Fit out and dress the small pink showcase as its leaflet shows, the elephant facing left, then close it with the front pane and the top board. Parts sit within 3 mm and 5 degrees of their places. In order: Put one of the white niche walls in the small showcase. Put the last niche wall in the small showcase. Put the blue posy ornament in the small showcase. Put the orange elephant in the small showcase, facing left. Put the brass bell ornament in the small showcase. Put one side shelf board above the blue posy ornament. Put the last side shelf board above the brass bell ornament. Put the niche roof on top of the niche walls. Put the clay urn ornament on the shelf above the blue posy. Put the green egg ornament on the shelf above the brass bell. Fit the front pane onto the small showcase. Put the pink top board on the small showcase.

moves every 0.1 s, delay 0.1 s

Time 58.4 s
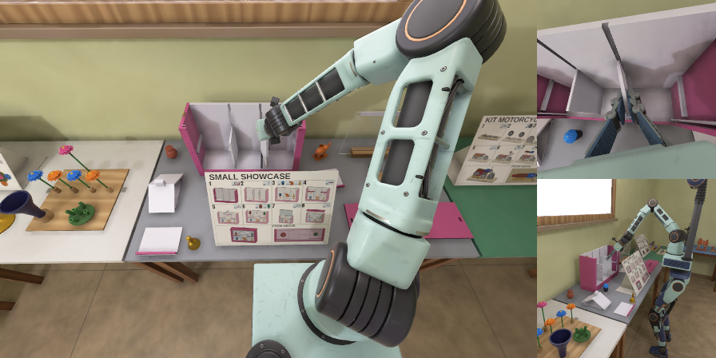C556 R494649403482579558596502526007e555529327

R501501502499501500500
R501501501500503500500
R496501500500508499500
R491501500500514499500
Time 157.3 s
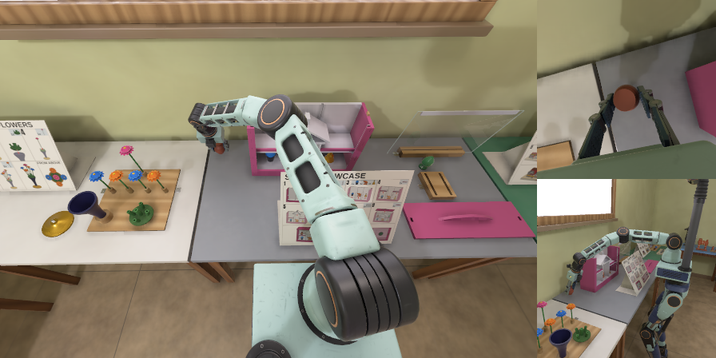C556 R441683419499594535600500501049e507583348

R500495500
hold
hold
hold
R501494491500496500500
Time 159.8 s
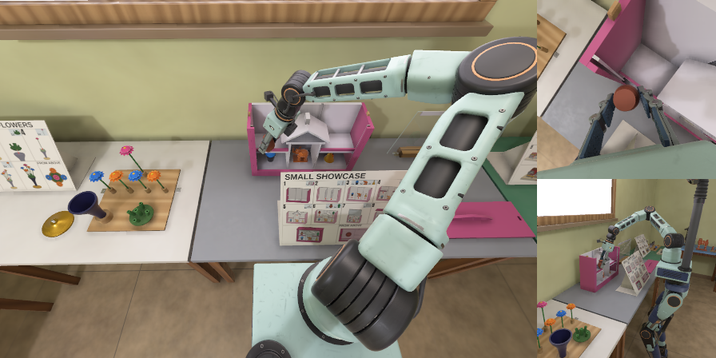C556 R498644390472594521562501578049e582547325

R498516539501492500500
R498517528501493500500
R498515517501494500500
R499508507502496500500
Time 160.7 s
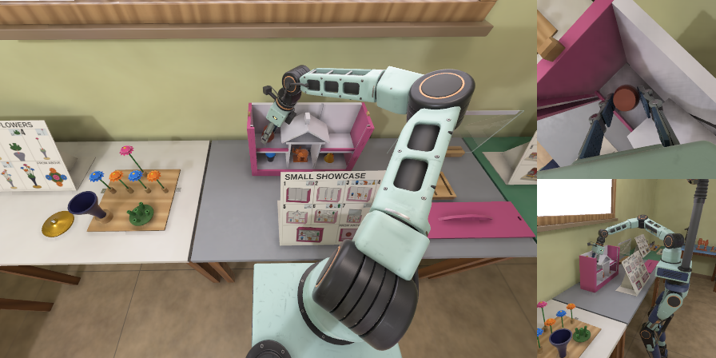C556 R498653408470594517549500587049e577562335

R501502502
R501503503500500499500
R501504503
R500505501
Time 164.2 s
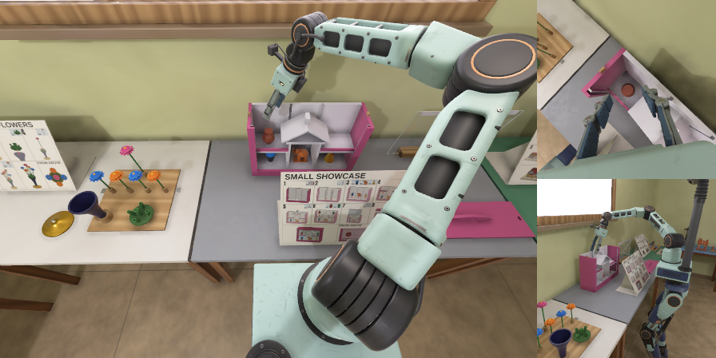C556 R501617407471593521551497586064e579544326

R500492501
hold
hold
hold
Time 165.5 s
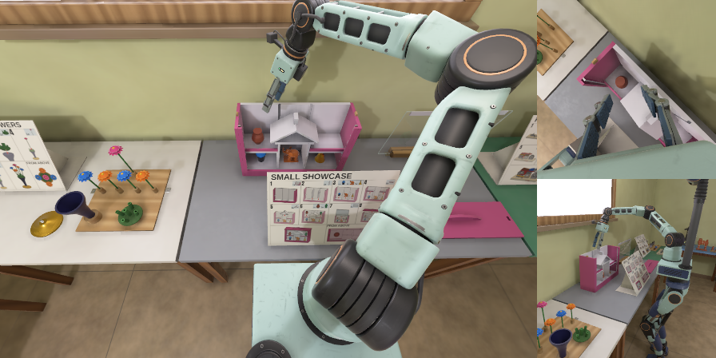C556 R501612408471594517550499587064e576544327

B501468500
B500465500
B500464501
B500463501
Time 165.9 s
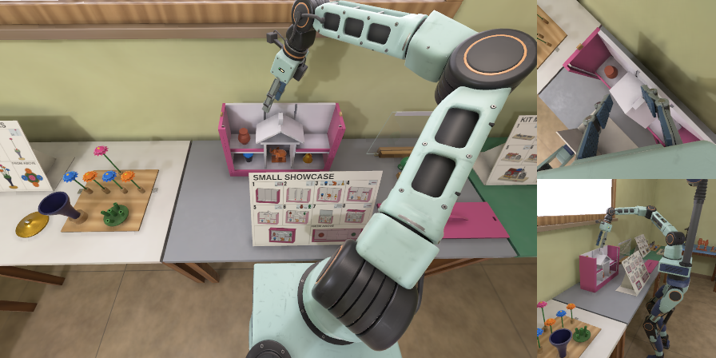C556 R501612408471594517550499587064e575544327

B500463500
B500463500
B501463500
B501464500
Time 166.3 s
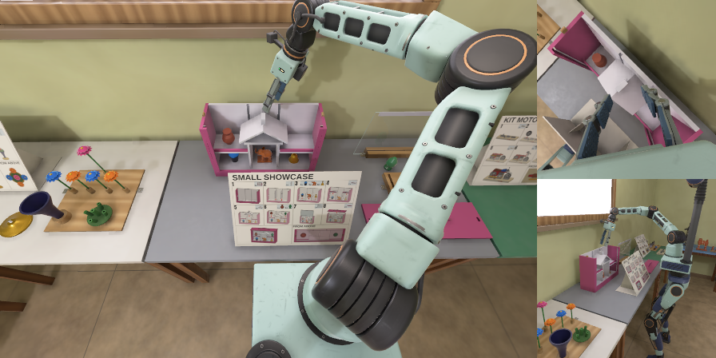C556 R501612408471594518550499587064e575544327

B500466500
B500468500
B500470500
B500472500
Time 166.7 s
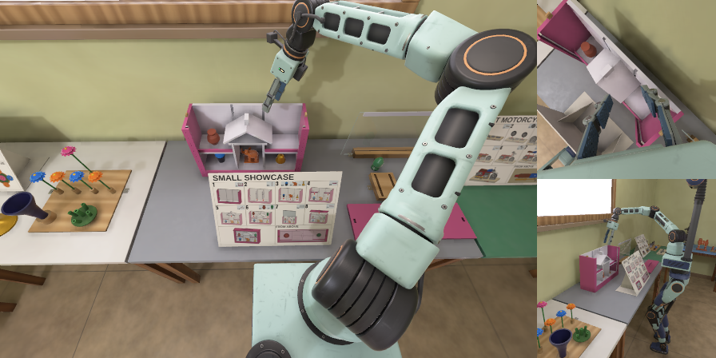C556 R501612408470594517550499587064e577544327

B500476500
B500479500
B500483500
B500487500
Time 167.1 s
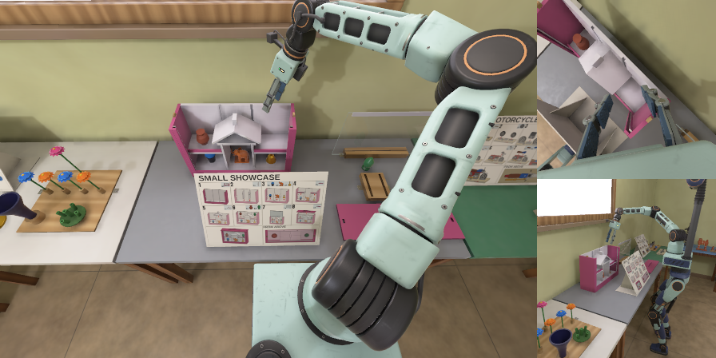C556 R501612408470594517550499587064e576544327

B500492500
B500496500
hold
hold
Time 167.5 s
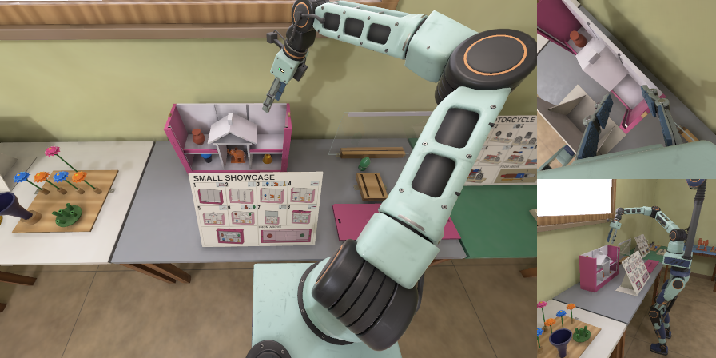C556 R501612408470594517550499587064e577544327

R508500498502503500503
R519499495504507500500
R530498492507511501500
R537500490508513501500
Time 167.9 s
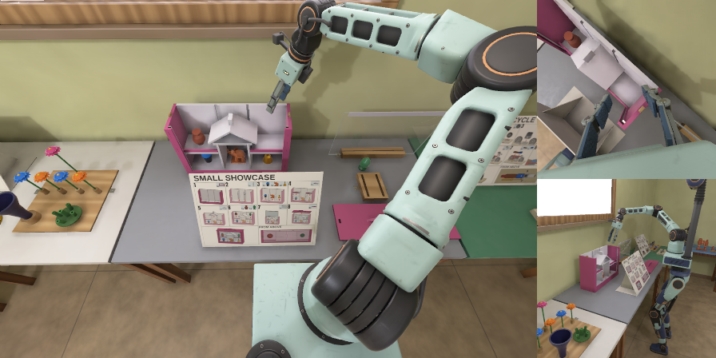C556 R509612406472592526558494581067e583539319

R542502489508515500500
R545502489508516500500
R547503490507516500500
R548505491506517499500
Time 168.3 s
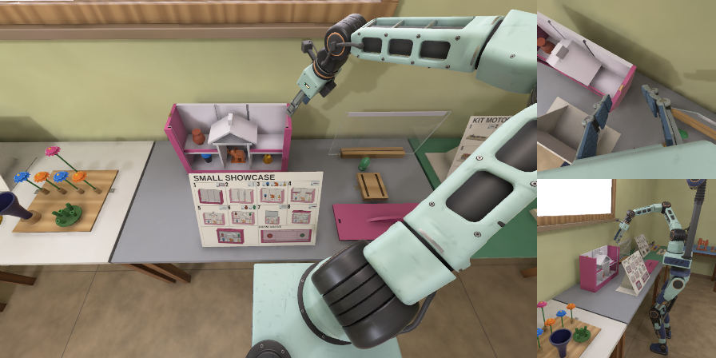C556 R525613402479589541573486567067e590532305

R549507492506517499500
R549509492506517499500e499484472
R549512494505517500500
R550516497504518500500
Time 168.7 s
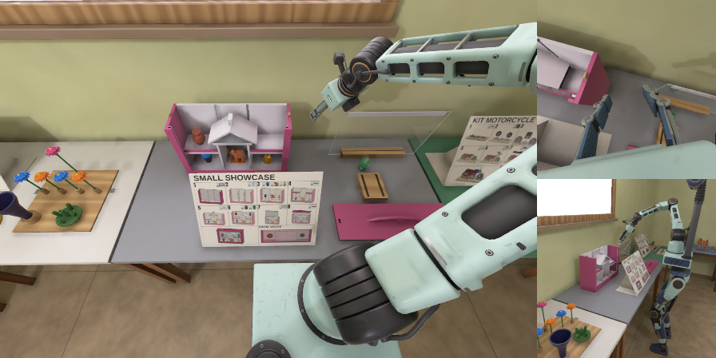C556 R547616398492584553588481544067e591524290

R548521500503518500500
R546526501503518501500e498499504
R544530502503517503500
R541534503502517503500
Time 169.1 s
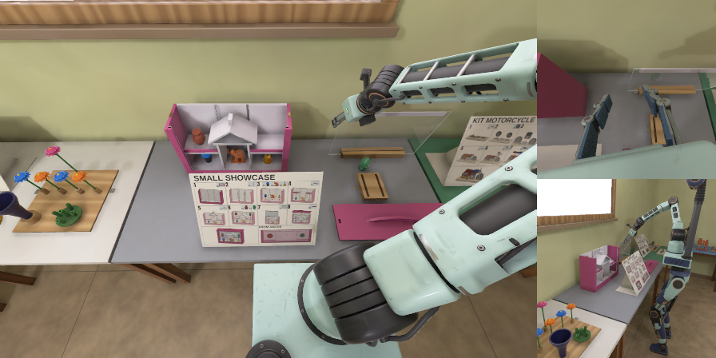C556 R568627398505581558597481518067e589521288

R537537502502517504500e518526512
R535540501502518504500e525534510
R533540499502518505500e527538508
R530542498502518505500e526541507
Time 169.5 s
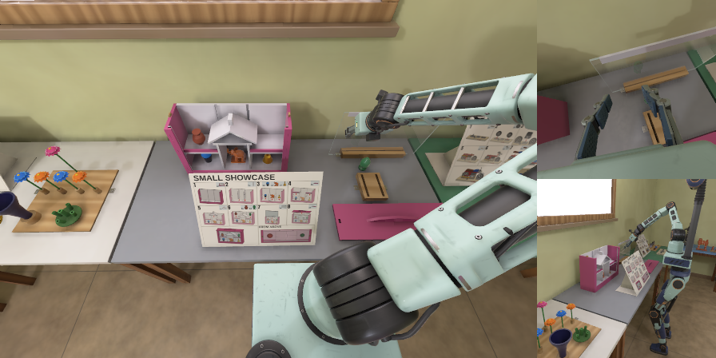C556 R584643399514581557599488491067e597532292

R528542496501518504500e524542505
R527542495501517504500
R525541494502517504500
R523537494502516503500
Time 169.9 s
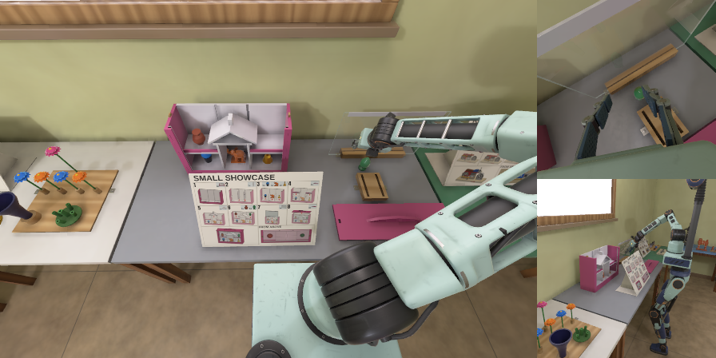C556 R597662397523581554594496465067e607550295

R516527495501511502500
R510518497501507501500
R505509499500504500500
R501503499500502500500
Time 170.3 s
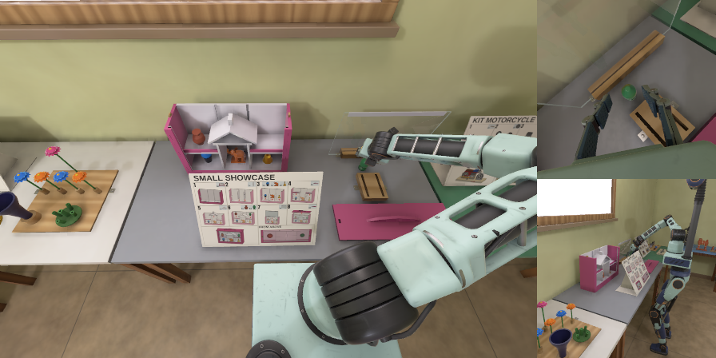C556 R603672395529581551587500451067e612562296

hold
hold
hold
R503508505
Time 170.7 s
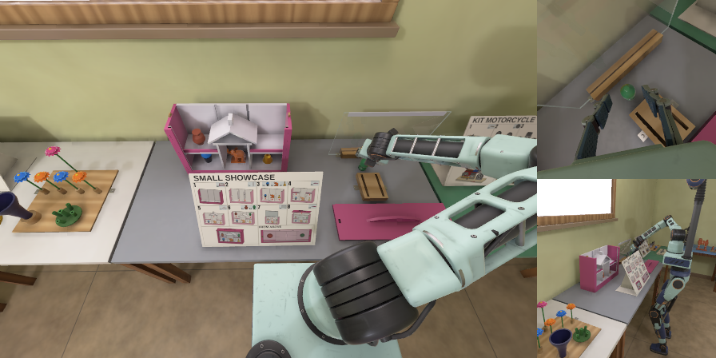C556 R603673395529581551587500450067e612563296

R505517509
R505523510
R505522509
R505520508e501521506
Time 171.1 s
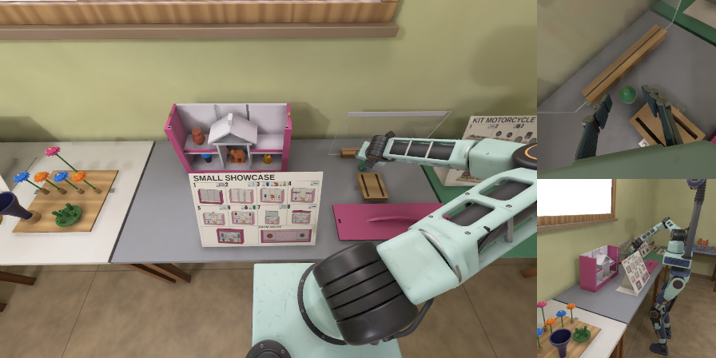C556 R605681399529581551587500450067e612570300

R504519507
R503516506
R503513504
R502508502
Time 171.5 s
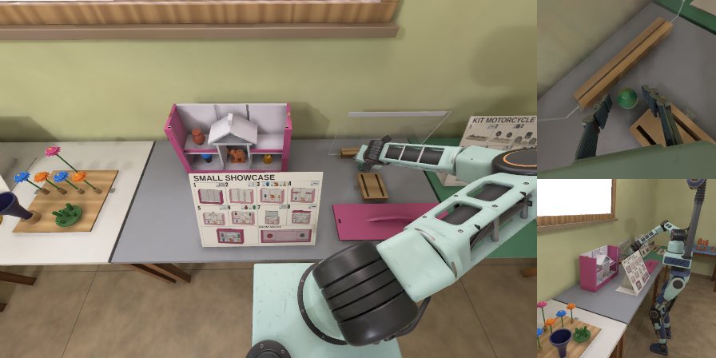C556 R607688402529581551587500450067e612576302

hold
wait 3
R500500500500500500465
hold
hold
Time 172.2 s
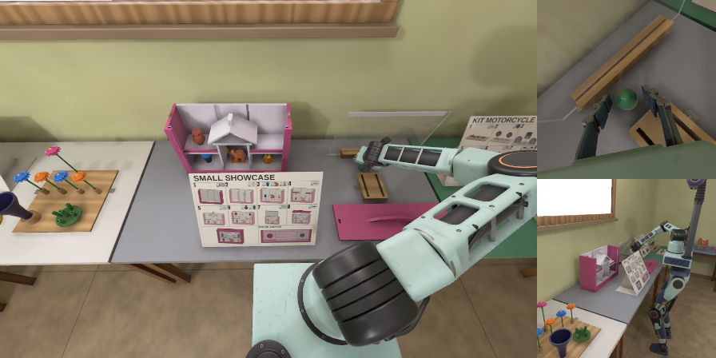C556 R607689402529581551587500450067e612578302

hold
hold
hold
hold
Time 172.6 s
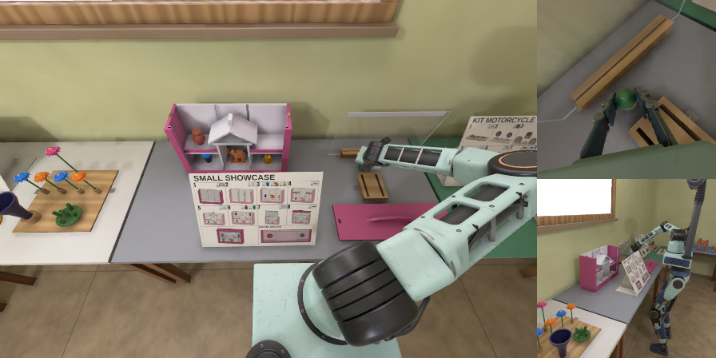C556 R607689402529581551587500450039e612578302

hold
R500496500500500500490
R500490500
R500484500
R500480500
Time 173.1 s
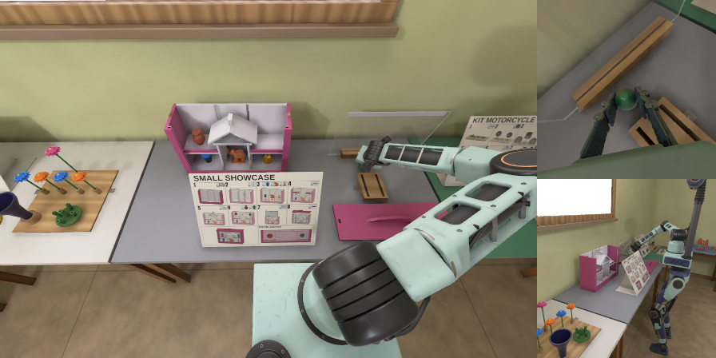C556 R607687402529581551587500451039e612574302

R500480500
R500482500
R500488500
hold
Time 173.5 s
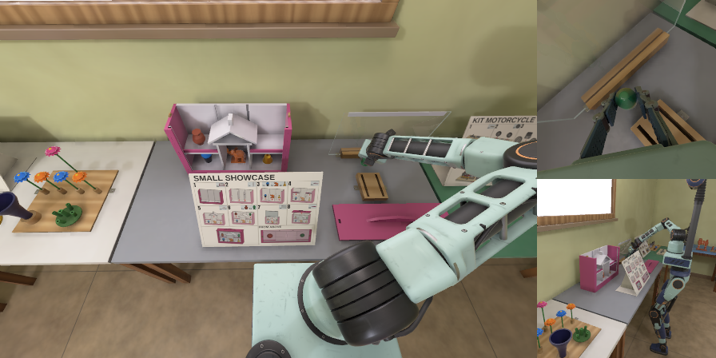C556 R607679402529581551587500450039e611568301

hold
hold
R496489500
R491478499
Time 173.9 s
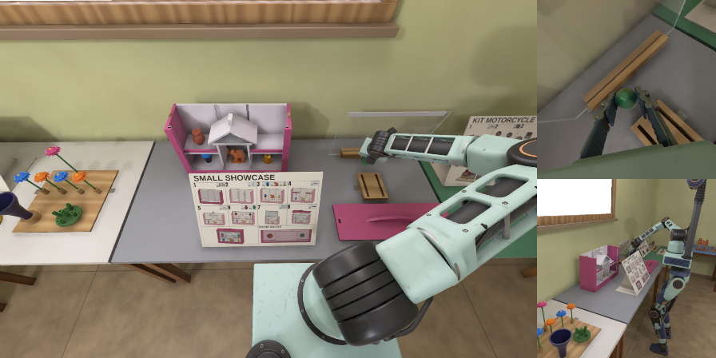C556 R607678402529581551587500450039e611568301

R483467497e495475496
R477460496499499500500e492470496
R473456496499499499500
R470455496
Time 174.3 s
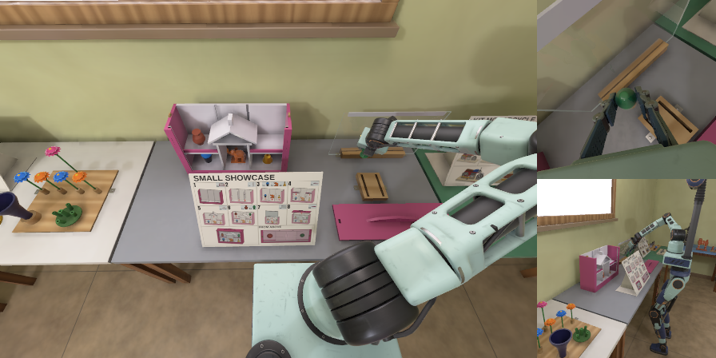C556 R599662401529581551587499451039e609558299

R467457496
R466458497e483469499
R464458498e482472500
R463459498500501500500e480473501
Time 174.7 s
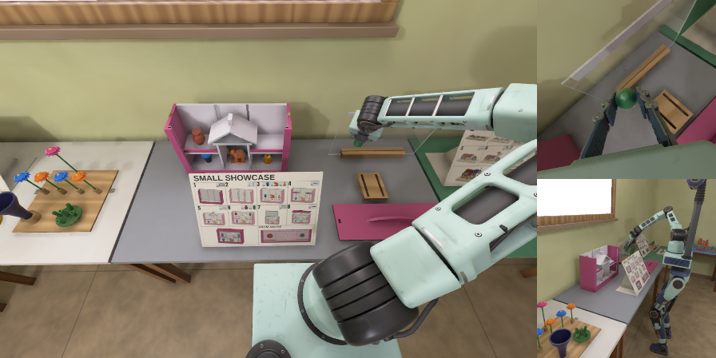C556 R583641399530581551587499451039e600539298

R461460499500501500500e478474503
R459463500e478477505
R457465502500501501500e477480508
R455468502e476483510
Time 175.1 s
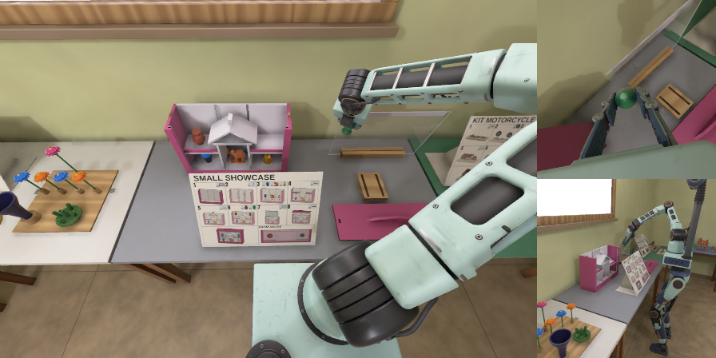C556 R565625399530581551587499450039e590529300

R454471503500502500500e476486513
R453473504500502500500e475489516
R451476505500503501500e473492519
R450479505500503501500e471495521
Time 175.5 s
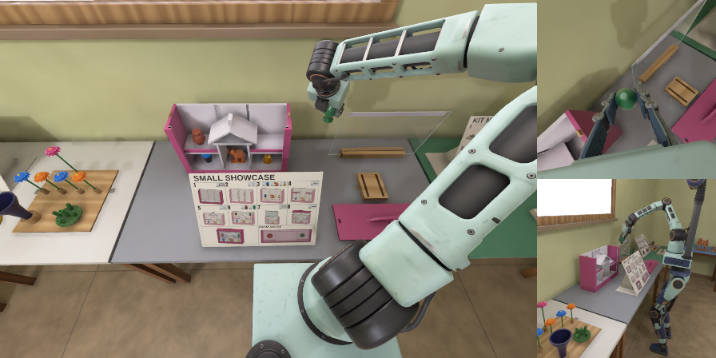C556 R547614400531581550585499448039e582524304

R449483506500503501500e469498524
R447487507500504501500e467500527
R447493507500506501500e463504530
R447499506500507501500e461509531
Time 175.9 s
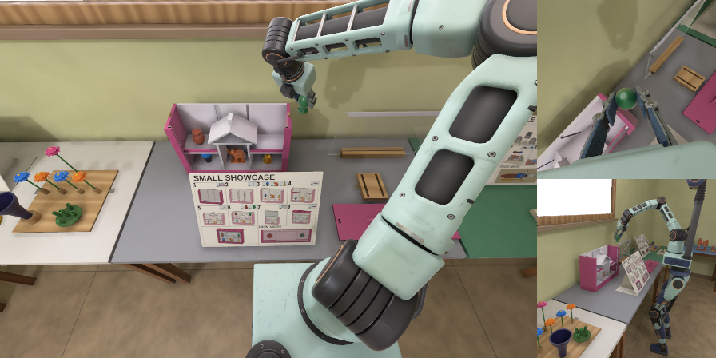C556 R524607402533582547582500442039e569523315

R448509505501509501500e458515533
R452521504501511501500
R464534502501513500500
R477544499501514499500
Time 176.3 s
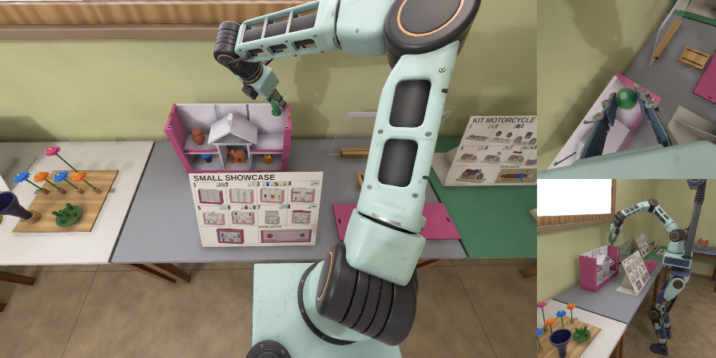C556 R503613404539582542572501430039e550530329

R488551499501514499500e473534525
R495553500500512500500e481536523
R501551503500510500500e485534519
R502545506501507500500e488530514
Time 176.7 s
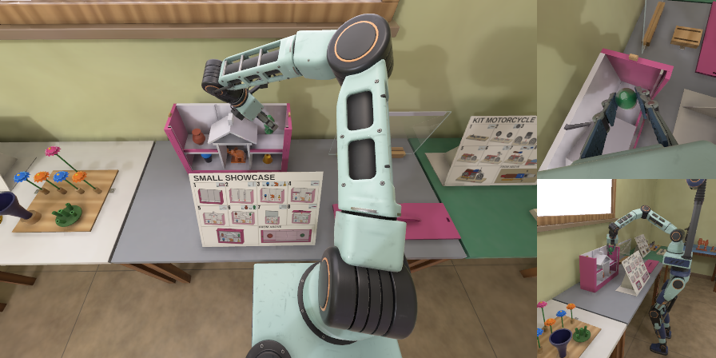C556 R498636404548581533556500417039e537544341

R502533507501504500500
R501522507500502500500
R501510504
R500503501
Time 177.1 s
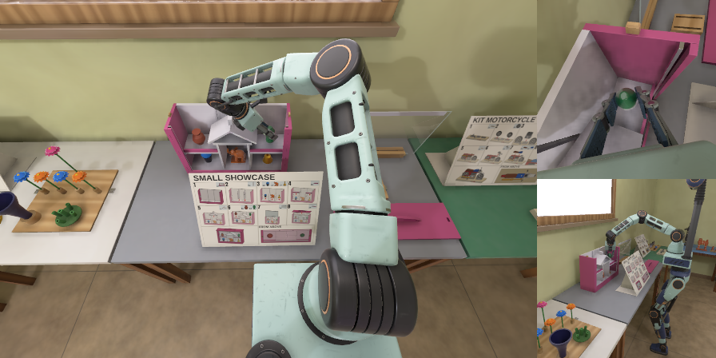C556 R499649407551581530550500414039e532555346

hold
hold
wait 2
R500501501
R500504503
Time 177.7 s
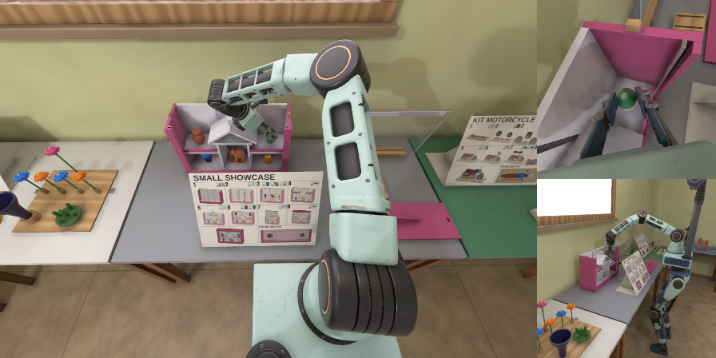C556 R499649407551581530551500414039e532555346

R500505503500501501500
R500505502
R500505500500500500500
R500505500
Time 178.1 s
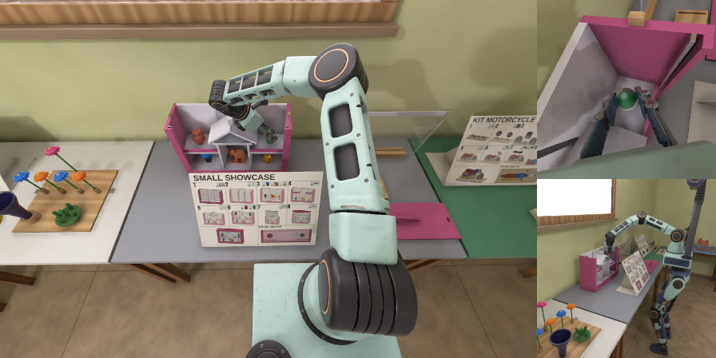C556 R499651408550581530550501413039e532557346

R500504500
R500503500
R500503500
R500504500
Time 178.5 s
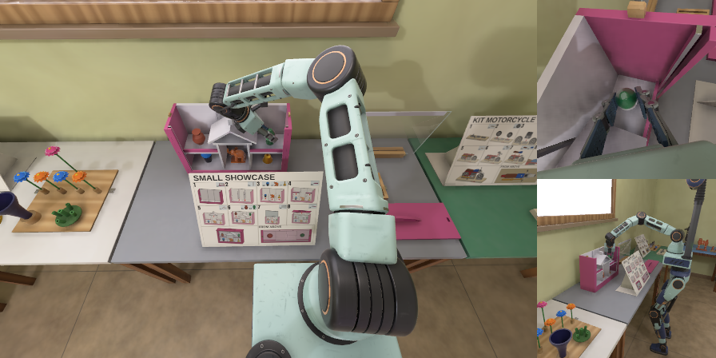C556 R499653408550581530550500413039e531558347

R500504500
R500500500
hold
hold
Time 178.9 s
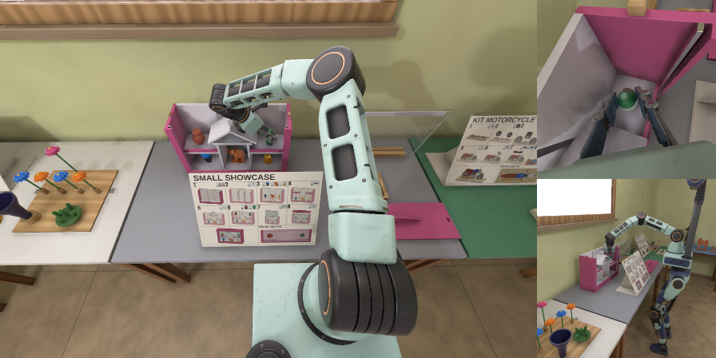C556 R499654408550581530550500414039e531558347

hold
hold
hold
R500500500500500500517
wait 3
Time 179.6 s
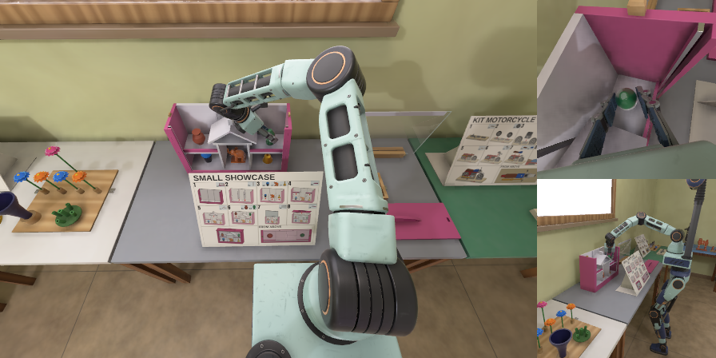C556 R499654408550581530550500414048e531558347

R500498499
R497491497
R493483496
R491479495
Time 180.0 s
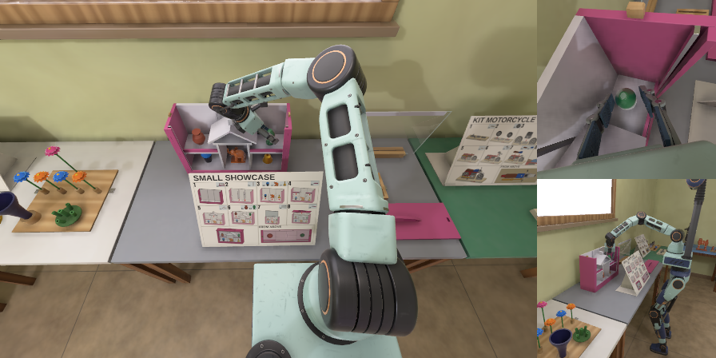C556 R498652408550581530550501413056e531557346

R491477495
R493473495500501500500
R497467495500503500500
R506460496501504500500
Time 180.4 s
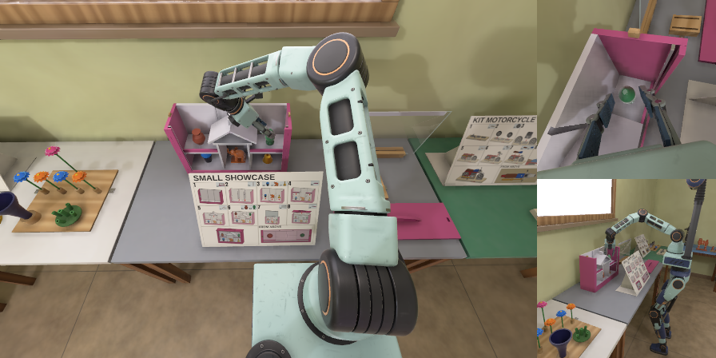C556 R495641405550581530550501413056e530551344

R516456499501505500500e512479490
R525458501501507500500
R531463503501507500500
R536468504501507499500
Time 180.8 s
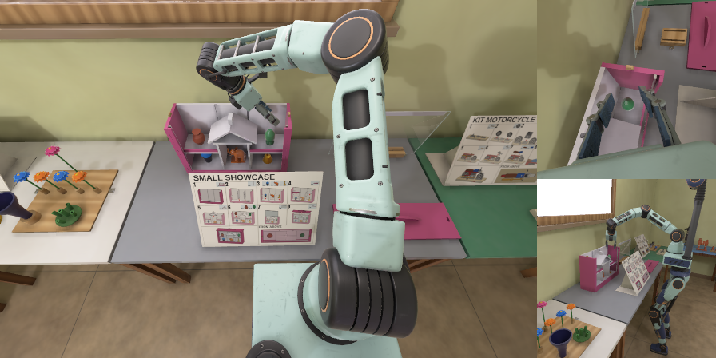C556 R501623405552581527543502410056e535541340

R540471505501507499500
R545476506501507499500e523488489
R548482506501507500500e525491490
R550489506501506499500e524494491
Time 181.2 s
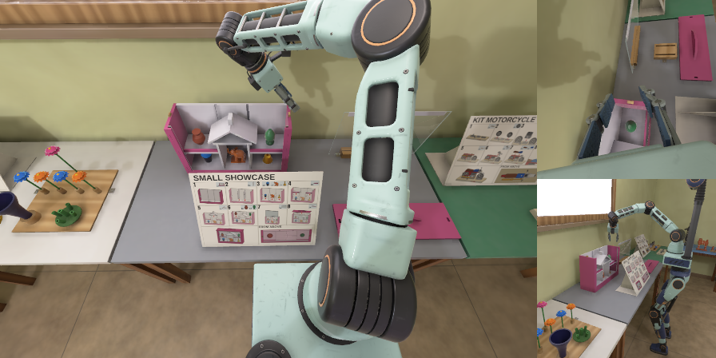C556 R518610407555580523534504406056e544534334

R551494506501506499500
R551499506501506499500
R552503506500505499500
R551506506500505499500
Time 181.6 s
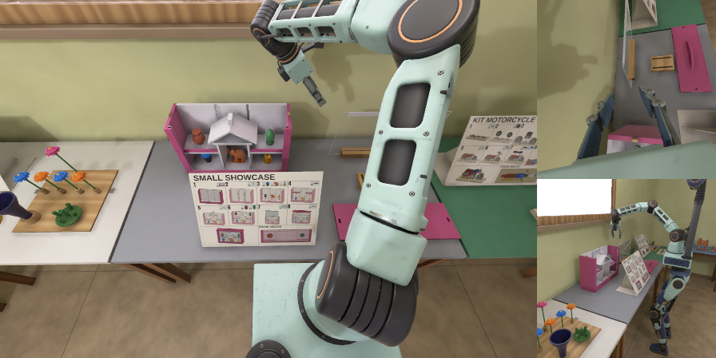C556 R541607410558579519525505403056e554532330

R551508506501505498500e521506496
R550510505500504498500e521508497
R550511506500504499500e519509498
R550511507500504499500e517509498
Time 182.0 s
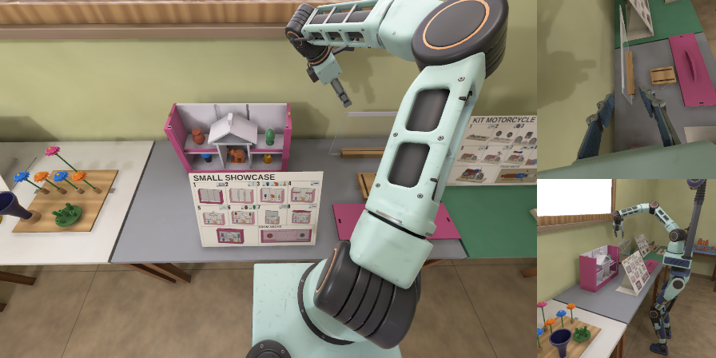C556 R564611412560578514518504402056e563534328

R550512506500504499500e516511499
R550511506500504499500e516512500
R550510507500504499500e515514501
R550510508501504498500e513516502
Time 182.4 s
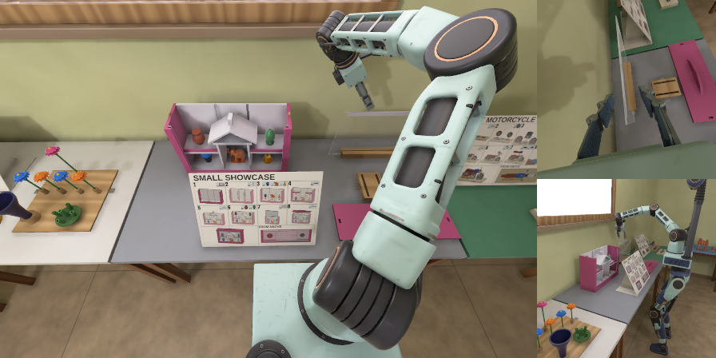C556 R586616415562578510511504401056e571539328

R548511507500504498500
R546509507500504499500
R541508506500503499500
R530506504501503499500
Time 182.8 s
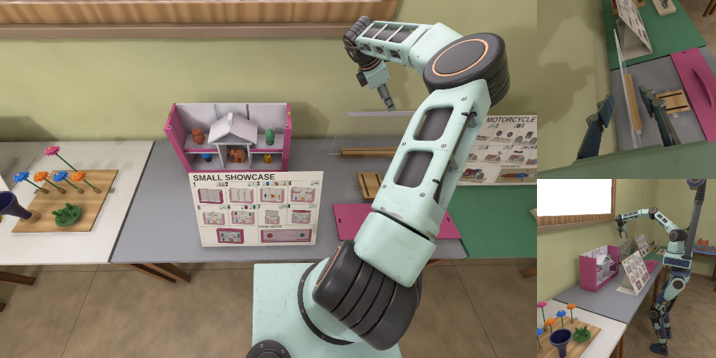C556 R610620419564577505504503400056e576549330

R518503503
R508501502
R502500501500500500500
hold
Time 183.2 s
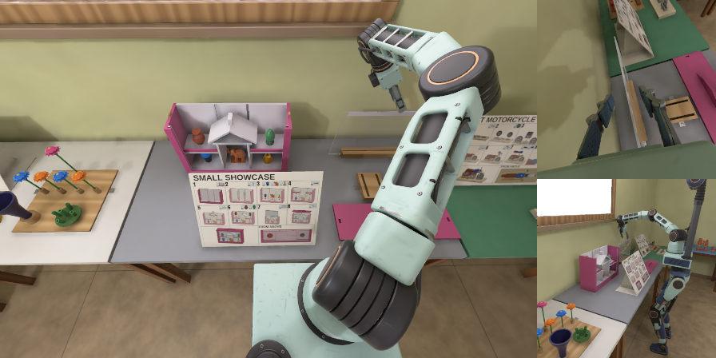C556 R617622420564577504502504400056e577551331

R499500500
hold
hold
hold
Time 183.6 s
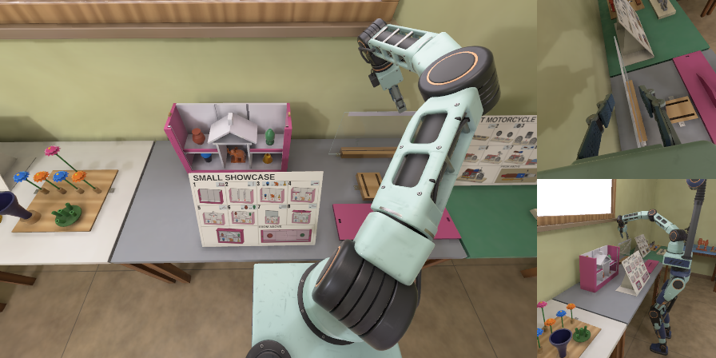C556 R617622420564577504502503400056e577551331

R504509501500500500488
R508519502
R510523502
R509520501
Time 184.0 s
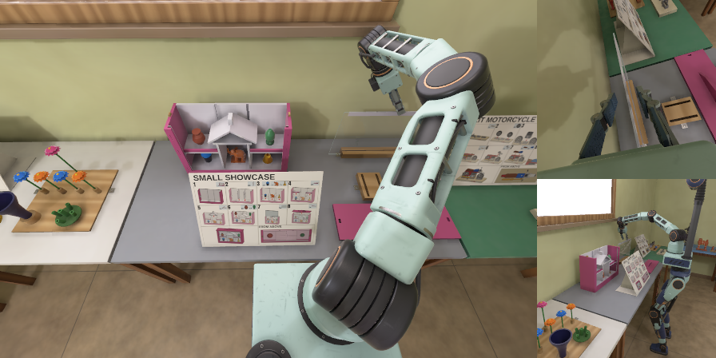C556 R619627420564577503501503400044e577553332

R508517500
R506515500
R504509501
hold
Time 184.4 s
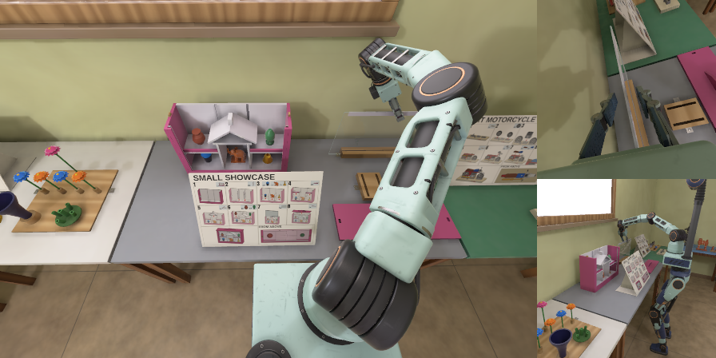C556 R622635421564577503501503400044e579558333

hold
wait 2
R500500500501500500460
R500500500501500500460
R500500500500500500460
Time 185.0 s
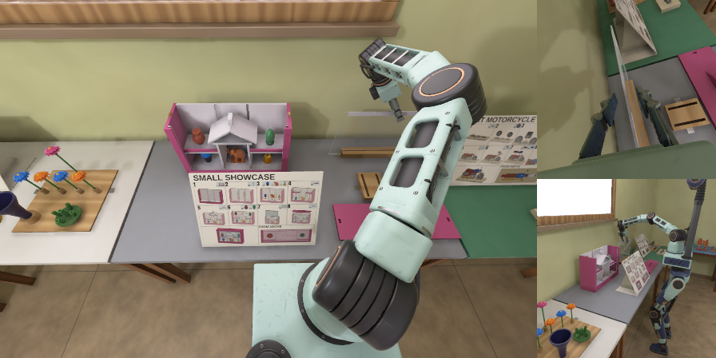C556 R622635421564577504502504400037e579558333

R499500500500500500468
hold
hold
hold
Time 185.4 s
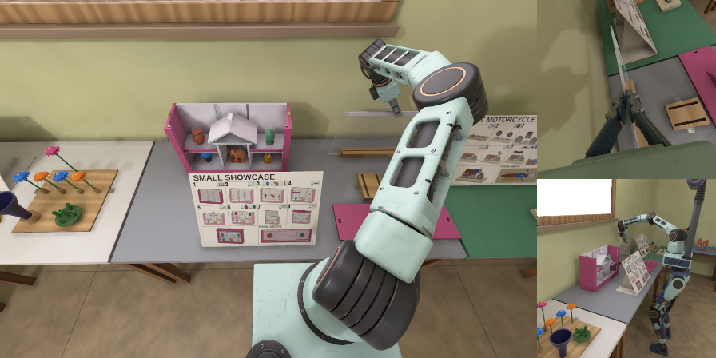C556 R622635421564577504502504400004e579558333

hold
R500495500
R500488499
R501479499
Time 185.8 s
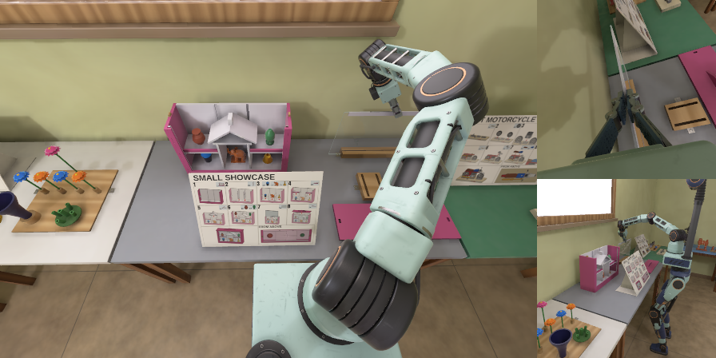C556 R622635421564577504502504400004e579558333

R500474498
R499473499500500499500
R499475499
R500482499
